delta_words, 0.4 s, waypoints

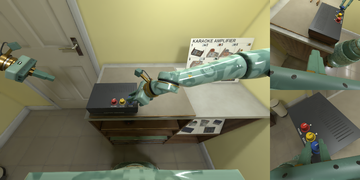R -23 377 270, -65 72 22, 32 0 95, 20. L -408 308 335, 70 71 13, 19 0 -98, 0. Base. Head -1 50. Camera 1358, 0 76 65, 100 0 0

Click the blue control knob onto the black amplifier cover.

R down 3 close 20 L right 0 E499500
